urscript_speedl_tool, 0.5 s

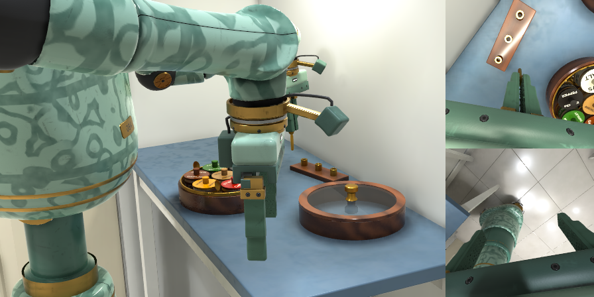R 29 326 751, 0 100 0, -16 0 -99, 110. L 136 427 1557, 9 99 -5, -63 2 -77, 4. Base. Camera 550, -2 29 96, 100 5 0

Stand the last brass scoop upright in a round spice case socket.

speedl(in_tool([0.000, 0.000, 0.000, 0.00, 0.00, 0.00]), a=5) # right
rq_move(0) # right
speedl(in_tool([0.001, 0.198, -0.012, -0.03, -0.01, 0.28]), a=5) # left
rq_move(255) # left
set_base([0.000, 0.000, 0.000])
